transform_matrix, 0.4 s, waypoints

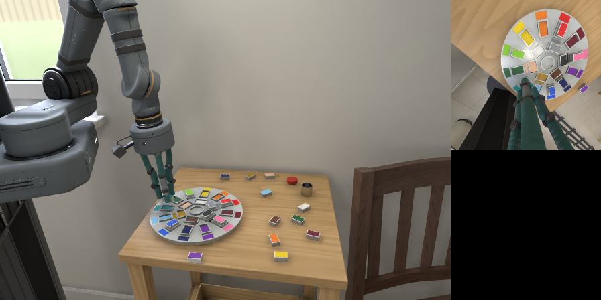R 320 -14 61, 7 -1 -100, 90 -44 7, 23. Base. Camera 306 -753 500, 22 89 -41, 97 -26 -4
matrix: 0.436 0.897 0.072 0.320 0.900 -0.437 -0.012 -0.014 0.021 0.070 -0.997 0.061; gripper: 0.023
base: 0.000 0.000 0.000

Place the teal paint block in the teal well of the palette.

matrix: 0.447 0.893 0.061 0.316 0.895 -0.447 -0.013 -0.015 0.015 0.061 -0.998 0.045; gripper: 0.020
